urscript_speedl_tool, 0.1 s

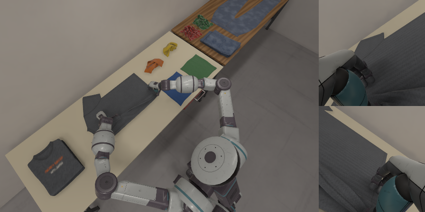R -26 1340 787, -3 100 2, -73 -4 68, 45, tips 21 25 153, 30 91 154, 6 91 154. L -440 1341 493, -3 100 2, 73 3 -68, 50, tips 21 -23 153, 30 -93 155, 6 -93 155. Base. Camera 2178, 2 90 43, 100 -2 0

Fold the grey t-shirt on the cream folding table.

speedl(in_tool([-0.004, 0.021, 0.010, 0.00, 0.00, 0.00]), a=5) # right
rq_move(157) # right
set_thumb([0.000, 0.000, 0.000]) # right
set_index([0.000, 0.000, 0.000]) # right
set_middle([0.000, 0.000, 0.000]) # right
speedl(in_tool([0.000, -0.025, 0.011, 0.00, 0.00, 0.00]), a=5) # left
rq_move(148) # left
set_thumb([0.000, 0.000, 0.000]) # left
set_index([0.000, 0.000, 0.000]) # left
set_middle([0.000, 0.000, 0.000]) # left
set_base([0.000, 0.000, 0.00])
